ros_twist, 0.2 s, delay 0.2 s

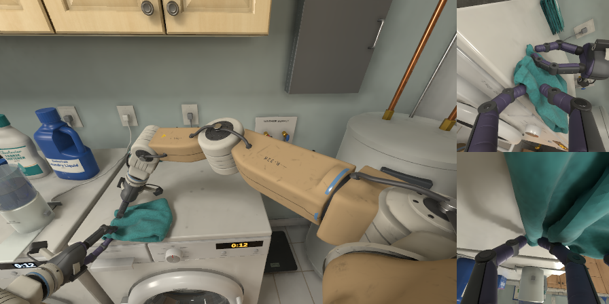R 631 -107 21, 37 38 -85, -78 62 -6, 16, tips 0 -17 145, 0 15 146. L 545 -49 29, 52 -74 -43, -11 -55 83, 19, tips 0 18 145, 0 -17 145. Base. Head -45 31. Camera 90 -64 499, 60 -60 -52, -70 -71 0

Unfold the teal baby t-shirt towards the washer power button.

right_twist: {linear: {x: -0.007, y: 0.004, z: -0.005}, angular: {x: 0.00, y: 0.00, z: 0.00}}
right_gripper: {position: 0.007}
right_thumb: {thumb_x: 0.000, thumb_y: 0.014, thumb_z: -0.009}
right_index: {index_x: 0.000, index_y: -0.010, index_z: -0.002}
left_twist: {linear: {x: 0.002, y: 0.004, z: -0.007}, angular: {x: 0.00, y: 0.00, z: 0.00}}
left_gripper: {position: 0.003}
left_thumb: {thumb_x: 0.000, thumb_y: -0.003, thumb_z: 0.002}
left_index: {index_x: 0.000, index_y: 0.001, index_z: 0.003}
cmd_vel: {linear: {x: 0.000, y: 0.000}, angular: {z: 0.00}}
head: {pan: 0.00, tilt: 0.00}
